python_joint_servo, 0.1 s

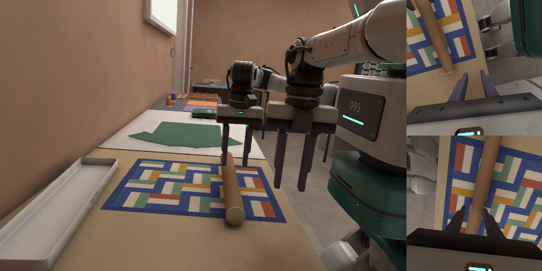R joints 100 36 -88 110 100 -94 -18, 406 -121 70, 0 0 -100, 100 6 0, 50. L joints 125 38 -101 126 119 -83 -14, 315 120 117, 0 0 -100, -99 13 0, 38. Torso joints 212. Base. Camera 497 669 353, 1 -97 -26, -100 -3 6
right.servo_j([1.739, 0.622, -1.534, 1.922, 1.746, -1.646, -0.320])
right.gripper.move(0.050)
left.servo_j([2.183, 0.658, -1.770, 2.190, 2.071, -1.454, -0.246])
left.gripper.move(0.038)
torso.move(0.212)
base.move(0.000, 0.000, 0.000)

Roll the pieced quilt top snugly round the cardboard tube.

right.servo_j([1.761, 0.760, -1.532, 2.052, 1.777, -1.659, -0.412])
right.gripper.move(0.038)
left.servo_j([2.153, 0.635, -1.771, 2.200, 2.041, -1.434, -0.294])
